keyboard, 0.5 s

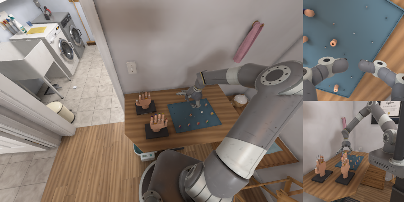R 315 750 524, -2 100 2, -55 -3 84, 17, tips 0 -21 158, 30 124 157, 0 19 160, -30 123 159. Base. Head 20 54. Camera 880, 0 81 59, 100 0 0

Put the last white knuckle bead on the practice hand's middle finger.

> d105 f59 s10 q9
